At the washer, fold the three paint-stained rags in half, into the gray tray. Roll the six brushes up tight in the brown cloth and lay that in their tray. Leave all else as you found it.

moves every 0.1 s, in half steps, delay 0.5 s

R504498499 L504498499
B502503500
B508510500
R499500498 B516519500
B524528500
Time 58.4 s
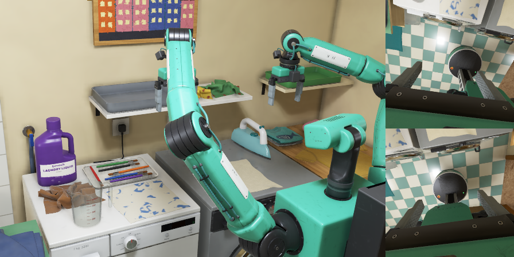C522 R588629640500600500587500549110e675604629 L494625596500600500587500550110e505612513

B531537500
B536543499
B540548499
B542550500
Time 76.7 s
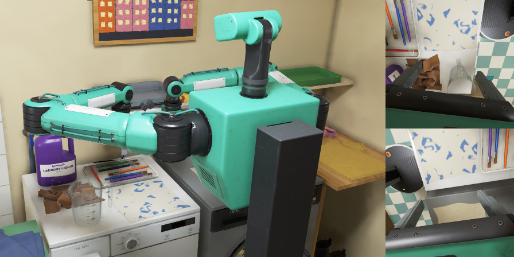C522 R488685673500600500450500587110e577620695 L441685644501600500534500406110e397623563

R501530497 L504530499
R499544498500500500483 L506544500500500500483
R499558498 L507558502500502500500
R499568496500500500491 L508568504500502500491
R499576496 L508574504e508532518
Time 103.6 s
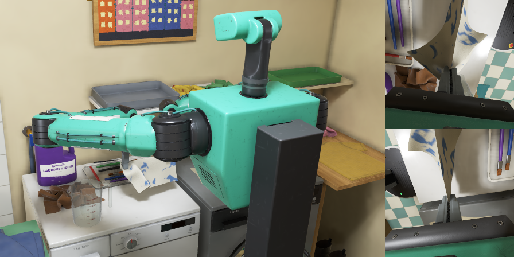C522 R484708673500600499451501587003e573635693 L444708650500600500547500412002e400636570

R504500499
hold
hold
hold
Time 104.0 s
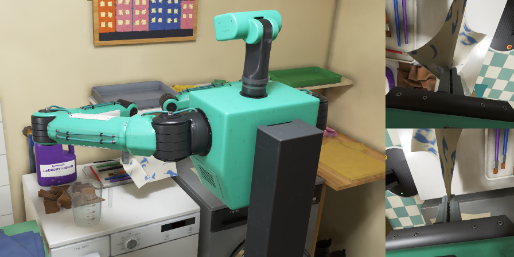C522 R484703674500600499451501587003e574633693 L444703650500600500549500413002e400634570

hold
hold
hold
hold
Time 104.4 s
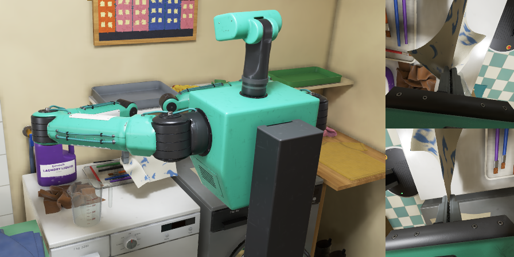C522 R484703674500600499451501587003e574633693 L444703650500600500549500413002e400634570

hold
hold
R504492501502500499500 L502490499501500502500
R505480503504500501500 L503478501503500503500
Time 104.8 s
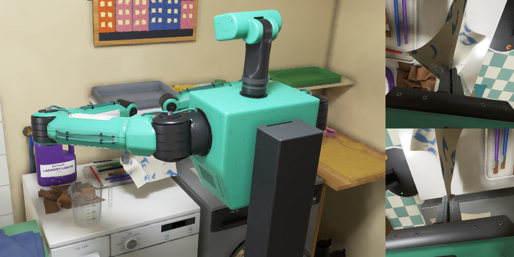C522 R484703674500600499451501587003e574633693 L444703650500600500549500413002e400634569

R504462507507500502500 L504462505506500504500
R505448509509498503500e506464504 L504446507506500506500e500472506
R506432511510498505500e508454504 L504432511508500506500e501466508
R504422511513500506500 L504422513511500507500e499462504
R504418513513500506500 L504418513511500507500
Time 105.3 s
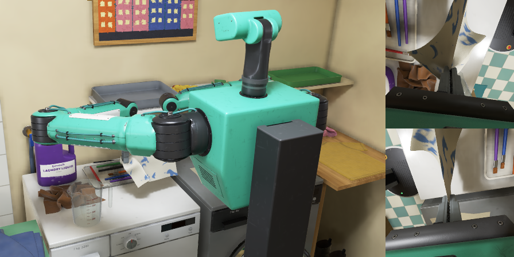C522 R484702674500600500451500587003e574632693 L444702651500600501549501413002e400634569

R504418511513500506500 L507416515511500507500
R502420514513500506500 L507418517513500508500
R504420518513500506500 L506418519513500508500
R504422524515500508500e512456498 L504420524513500508500
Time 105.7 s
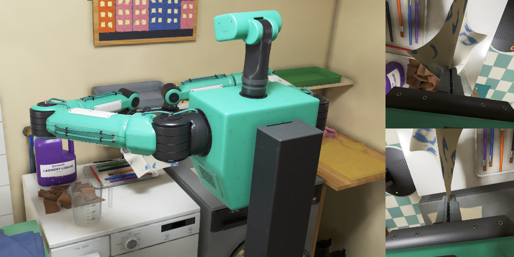C522 R484690676497600506450493587003e575625694 L444690653496600506549507413002e399629570

R503422528515500508500e514456498 L503422530513500508500
R501424535515500508500e516458497 L503426537513500508500
R502426539515500508500e516466497 L505426541515500508500
R501426542516500510500e518466496 L503426541515500508500
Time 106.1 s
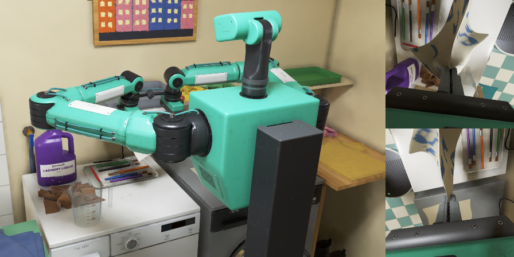C522 R484673679492598515451483585003e578616694 L445673656491598515549518414002e399621570

R501426542516500510500e518468496 L503426541515500508500
R500424540516500510500e515468495 L505424541516500510500
R502426539515500508500e513470494 L503424541516500510500
R503428541515500508500e513472494 L503426541515500508500
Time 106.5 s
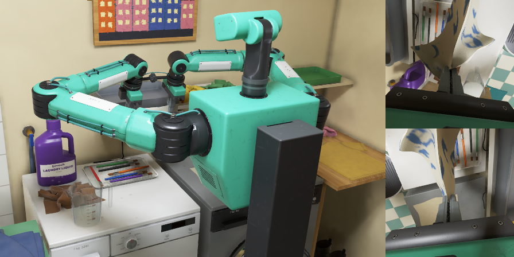C522 R484657686486596526452471583003e582606694 L445657663485596525547529417002e401614573

R501428544515500508500 L501428542515500508500
R496436547516500510500 L498438547516500510500
R489450552514500510500 L492450553516500510500
R482468561513500508500 L484468562513500508500e520488529
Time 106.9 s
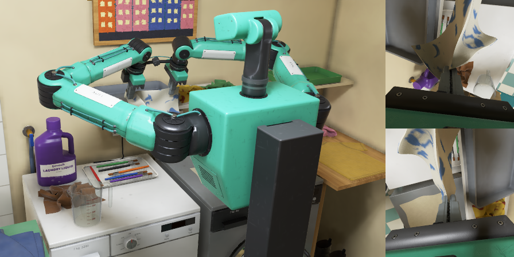C522 R484641695480591536454459579003e585599693 L445641673479591535545541421002e404607578

R475482567515500508500 L478482568513500508500e520492529
R471494572515500508500 L473492572513500508500
R469498573513500508500 L469498573513502508500
R469500575513500508500e479514500 L469500575515502508500
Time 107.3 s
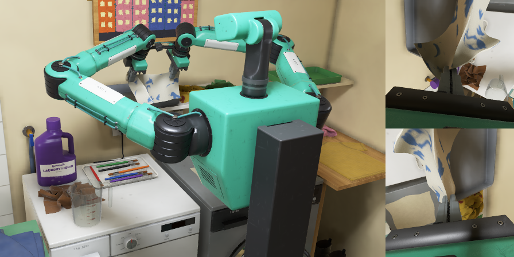C522 R483627705475586545457448574003e588593692 L444628683474586544543551425002e408601583

R469500573513500508500e477514499 L469500575515500508500
R469500573513500508500e470518499 L471500574515500508500
R471500572513500508500e466518498 L471500572513500508500
R473500565513500508500 L473500565513500506500
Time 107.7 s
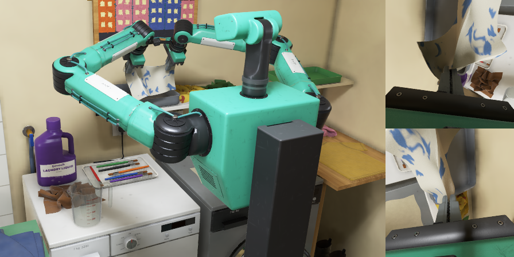C522 R477624720471580553460439569003e586593692 L439624698469580551540560430002e412599589

R478500555513500506500 L478500555510500505500
R484500537 L485500538508500506500
R490496522505500503500 L493498523508500504500
R497496509 L496498508
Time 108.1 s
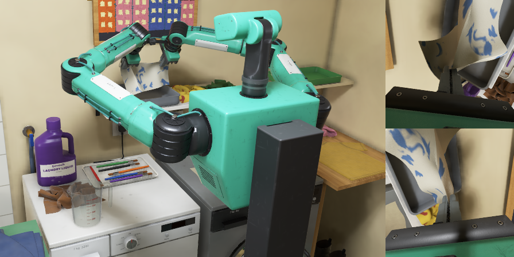C522 R471625736467573560464432563003e582596692 L432625714466573559536568436002e416601596

hold
hold
hold
hold
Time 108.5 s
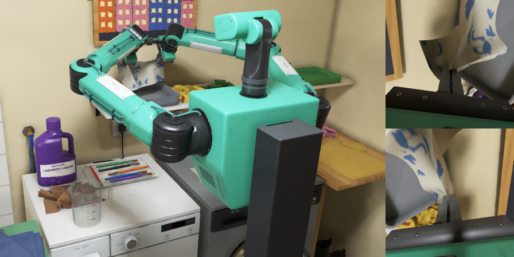C522 R466625748464568564466427559003e577599691 L427625726463568563533573441002e421603602

hold
R501498496
hold
R503498495
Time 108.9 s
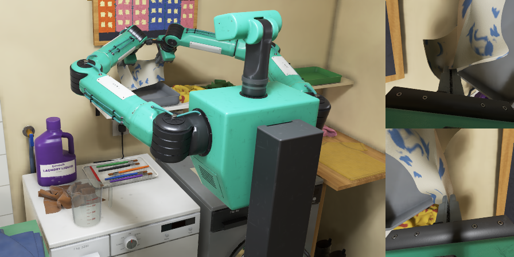C522 R466625748464567565466426558003e576599691 L427625726463567564533574442002e422604603

hold
hold
hold
hold
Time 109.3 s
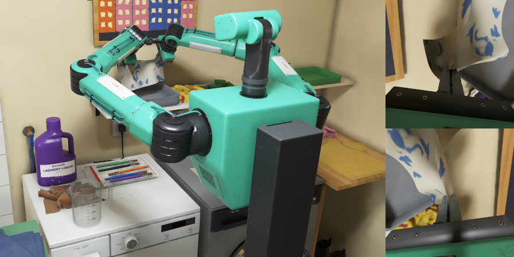C522 R465625748464567565466426558003e576599691 L427625726463567564533574442002e422604603

hold
hold
hold
hold
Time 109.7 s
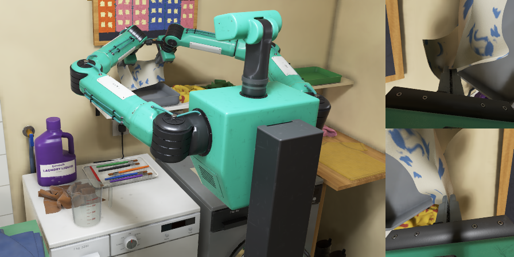C522 R466625748464567565466426558003e576599691 L427625726463567564533574442002e422604603

hold
R497502505501500502500 L497502505
R490508514503500503500 L490506514503500501500
R481518527 L481516527
R474524538505500503500 L474524538505502503500
R469528546506500504500 L470528545508500504500
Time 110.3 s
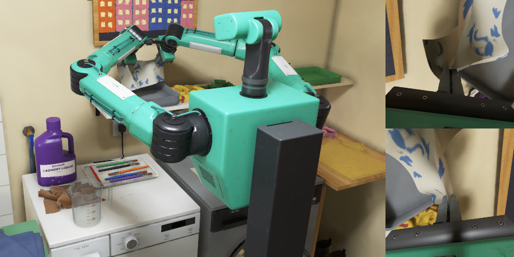C522 R466625748464567565466426558003e576599691 L427625726463567564533574442002e422604603

R469530546506500504500 L469526546508500504500
R473528540506500504500 L472528538505500503500e531518530
R481530531506500504500e458526488 L479528528505500503500
R490530516e474520491 L490528514505500503500
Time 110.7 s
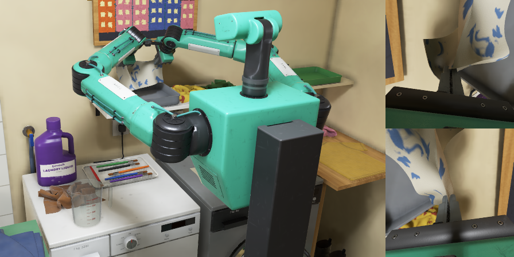C522 R463627751463566565467425557003e573601691 L424627730462566565533575442002e423606605

R500532500 L500532500
R507534489 L505534490
R510530484 L509530482
R514524477 L514526477
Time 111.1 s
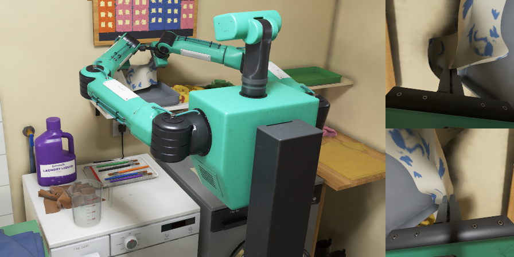C522 R456634762461563567469422555003e564607689 L417634740462563567531577445002e428610610

R517520474499500498500 L515520474497500499500
R518516471497500499500 L516514472
R518514471 L518514471
R518514471497500499500 L516514470497500499500
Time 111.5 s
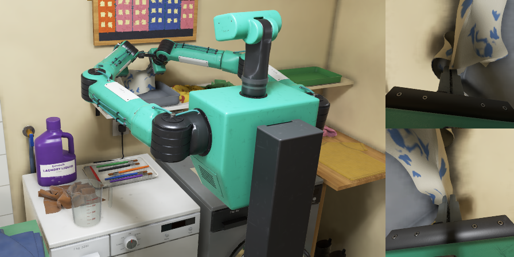C522 R455641763461561568470421553003e563611689 L416641741461561568530579447002e428613610

R518514471 L518514471
R517514474 L516514472
R515512474e509498503 L515514474
R512508479497500499500e504496501 L512508479497500499500
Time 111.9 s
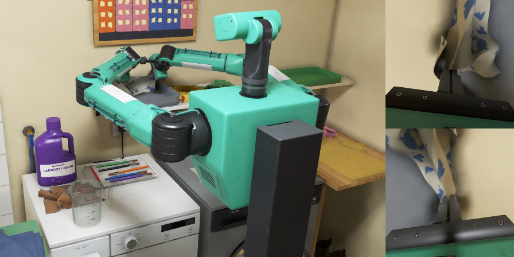C522 R458646759461562568469422554003e568612691 L419646736461562568531578446002e424615607

R508502485e500504500 L508504485
hold
R503500497 L503500497
hold
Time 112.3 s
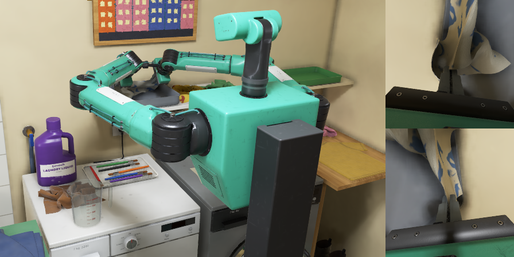C522 R461650753461563567469422555003e573613693 L422650731461563567531577445002e420617603

hold
hold
hold
R501498497
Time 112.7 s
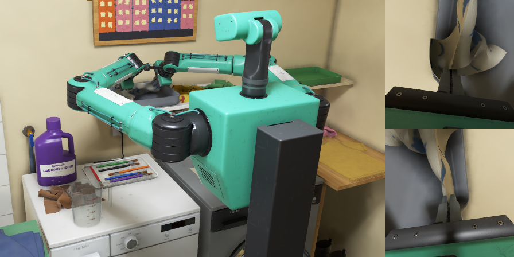C522 R463651750462564566468423556003e575612693 L424651728462564566532576444002e418617602

L501498496
hold
hold
hold
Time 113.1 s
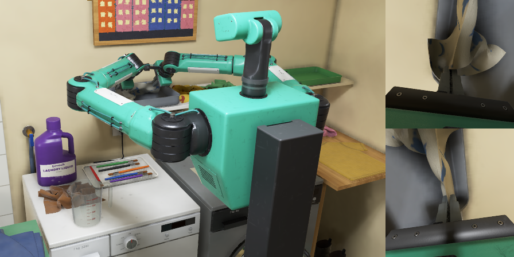C522 R463652750462564566468423556003e575612693 L424651728462565566532576444002e418617602

hold
hold
L501496497500500500510
L501498497500500500505
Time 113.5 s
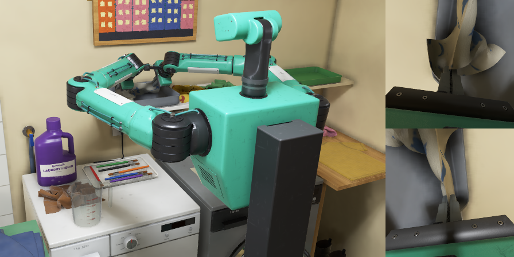C522 R463652750462564566468423556003e575612693 L424651728462564566532576444002e418617602

hold
L504498499
L504496499500500500506
hold
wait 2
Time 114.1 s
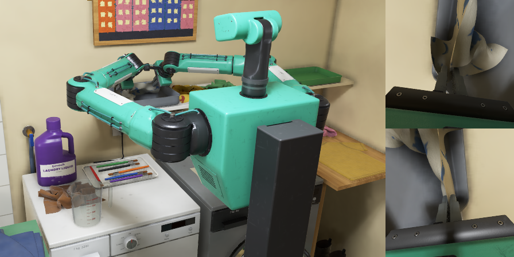C522 R463652750462564566468423556003e575612693 L423652727462565566532576444005e418617602

L501498497501500502506
hold
hold
hold
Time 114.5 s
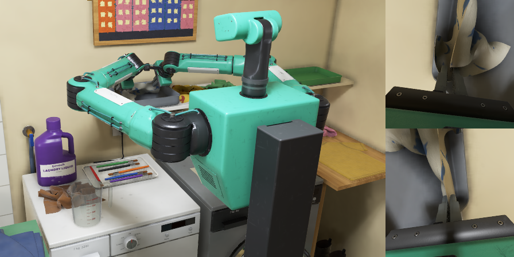C522 R463652750462564566468423556003e575612693 L424651728462565566532576444011e418617602

hold
hold
hold
hold
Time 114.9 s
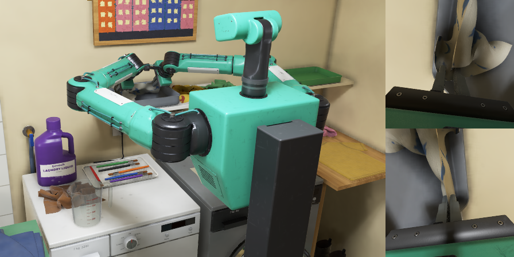C522 R463652750462564566468423556003e575612693 L424651728462564566531577444017e418617602

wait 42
L501498497500500500505
hold
L501498497500500500506
hold
hold
hold
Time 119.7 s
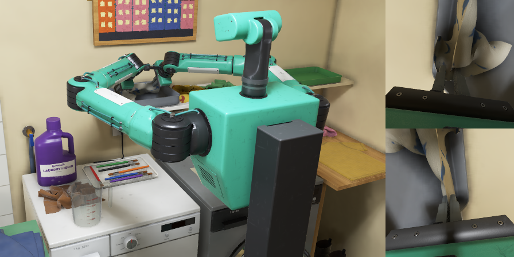C522 R463652750462564566468423556003e575612693 L424651728462564566531577444017e418617602

hold
hold
hold
hold
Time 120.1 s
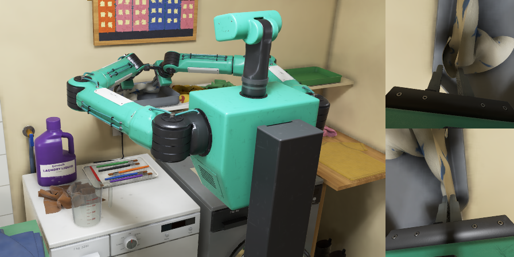C522 R463652750462564566468423556003e575612693 L424651728462564566532577444028e418617602

hold
hold
hold
hold
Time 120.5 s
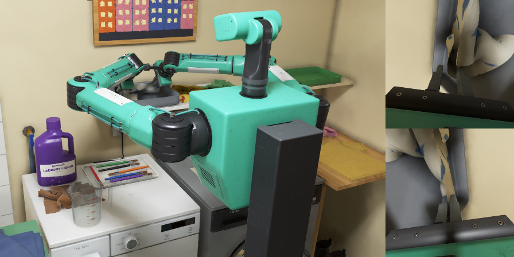C522 R463652750462564566468423556003e575612693 L424651728462564566532576444028e418617602

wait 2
L505492490
L507486483499500498505
L509476474497500497500
L510468465494500496507
L513460456492500494500
L514456453489500493505e489472480
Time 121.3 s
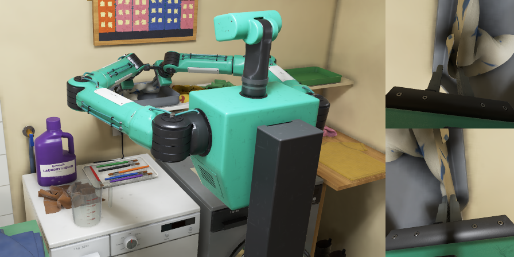C522 R463652750462564566468423556003e575612693 L424651728462564566532576444028e418617602

L511456456487500492500e497466490
L509456462482500491505
L502458466477500488500
L497458470472500486506
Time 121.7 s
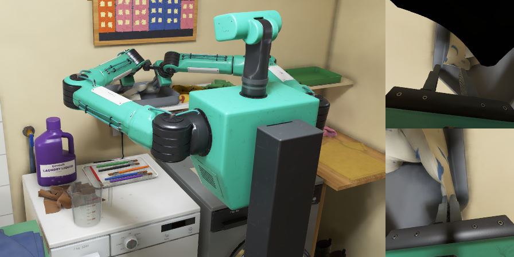C522 R463652750462564566468423556003e575612693 L425646722463567564533574442038e416615599

L497458472472500484500
L500458473472500484504
L500462475475500487500
L501466479479500488500
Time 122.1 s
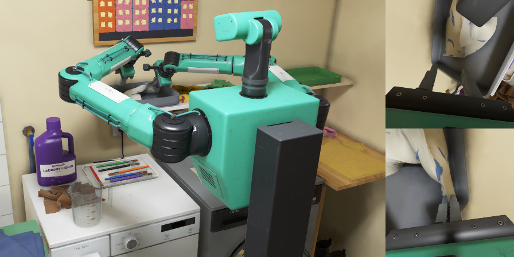C522 R463652750462564566468423556003e575612693 L427637713468576557538565434048e414608595

L501476483485500492500
L498484488490500495500
L500492494
hold
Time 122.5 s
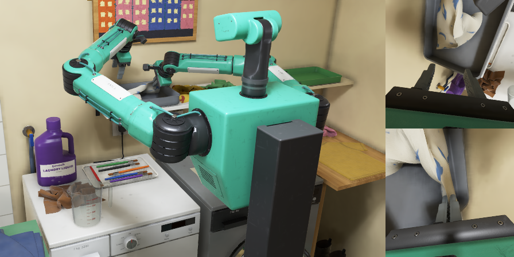C522 R463652750462564566468423556003e575612693 L426629708478589540544545423058e417602597

hold
hold
L502504499501498497500
L502512506503496495500
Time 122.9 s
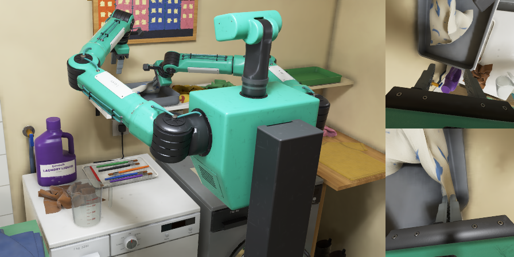C522 R463652750462564566468423556003e575612693 L426624705484594530546534418058e421599600

L502524512506494492500
L504534518507492489496
L505542522510490484500
L506546525511490482497e499536511
L505548528511490482500e502536512
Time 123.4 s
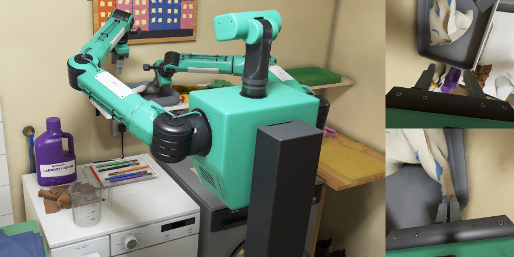C522 R463652750462564566468423556003e575612693 L426625705484594531547534419058e421599600

L505548528512490484500e502536508
L505546523512490484500
L504536520510490486500
L502524514507494489500
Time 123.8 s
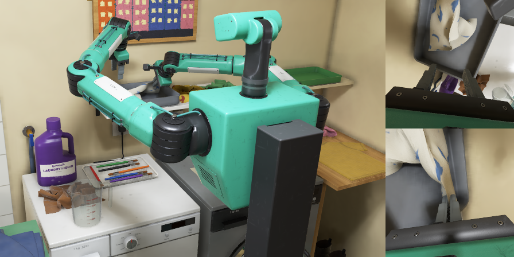C522 R463652750462564566468423556003e575612693 L426633710491593535556534424052e420604601

L502514508504496494497
L505506503
hold
hold
